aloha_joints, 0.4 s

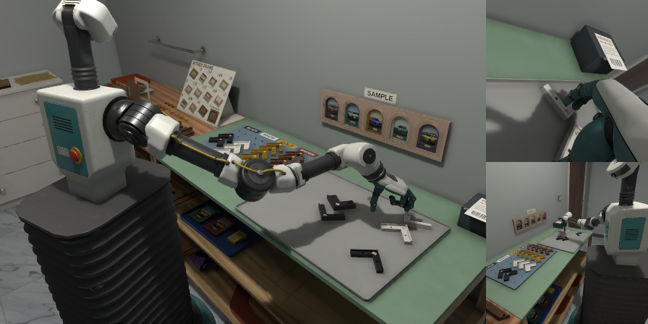R joints 29 57 55 29 -60 37, 433 -765 61, 2 -2 -100, 50 -86 2, 83, tips 15 -2 124, 24 96 125, 7 96 125, -10 40 66, -21 39 60. Torso joints 268. Base. Camera -583 -912 754, 73 49 -47, 53 -85 -6
[0.511, 0.994, 0.961, 0.499, -1.041, 0.642, 0.87, 0.015, -0.002, 0.124, 0.024, 0.096, 0.125, 0.007, 0.096, 0.125, -0.010, 0.040, 0.066, -0.021, 0.039, 0.060, 0.268, 0.000, 0.000, 0.000]

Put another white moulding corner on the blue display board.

[0.479, 1.023, 0.885, 0.474, -1.017, 0.754, 0.87, 0.015, -0.002, 0.124, 0.024, 0.096, 0.125, 0.007, 0.096, 0.125, -0.010, 0.039, 0.065, -0.021, 0.039, 0.060, 0.268, 0.000, 0.000, 0.000]
